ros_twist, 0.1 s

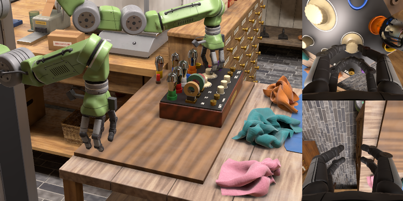R 473 -268 169, 0 0 -100, 0 100 0, 40, tips 18 -28 146, 18 28 146, -18 28 146, -18 -28 146. L 587 497 113, 5 4 -100, -70 71 -1, 21, tips 19 17 144, 18 -20 145, -18 -5 145, -18 4 145. Base. Camera 1019 -1263 821, -33 84 -43, 93 37 0

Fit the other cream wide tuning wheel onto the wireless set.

right_twist: {linear: {x: 0.000, y: 0.000, z: 0.000}, angular: {x: 0.00, y: 0.00, z: 0.00}}
right_gripper: {position: 0.040}
right_thumb: {thumb_x: 0.000, thumb_y: 0.000, thumb_z: 0.000}
right_index: {index_x: 0.000, index_y: 0.000, index_z: 0.000}
right_middle: {middle_x: 0.000, middle_y: 0.000, middle_z: 0.000}
right_ring: {ring_x: 0.000, ring_y: 0.000, ring_z: 0.000}
left_twist: {linear: {x: 0.000, y: 0.000, z: 0.000}, angular: {x: 0.00, y: 0.00, z: 0.00}}
left_gripper: {position: 0.006}
left_thumb: {thumb_x: 0.000, thumb_y: 0.000, thumb_z: 0.000}
left_index: {index_x: 0.000, index_y: 0.000, index_z: 0.000}
left_middle: {middle_x: 0.000, middle_y: 0.000, middle_z: 0.000}
left_ring: {ring_x: 0.000, ring_y: 0.000, ring_z: 0.000}
cmd_vel: {linear: {x: 0.000, y: 0.000}, angular: {z: 0.00}}
